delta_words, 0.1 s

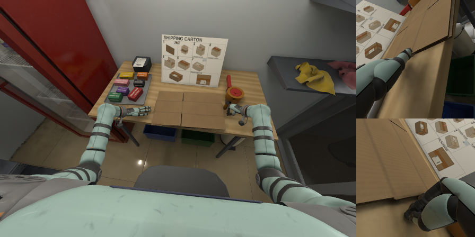R 311 608 420, -7 99 13, -45 -14 88, 0, tips 11 39 102, 17 36 103, 4 40 103. L -242 630 409, 13 99 10, -78 16 -60, 24, tips 47 -87 62, 22 -118 84, 3 -128 86. Base. Camera 618, 0 84 54, 100 0 0

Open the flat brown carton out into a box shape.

R down 4 tipaway 0 open 1t507530481i499482489m500490494 L right 1 down 1 away 1 tipaway 0 close 1i500500499m500500500 B500500500
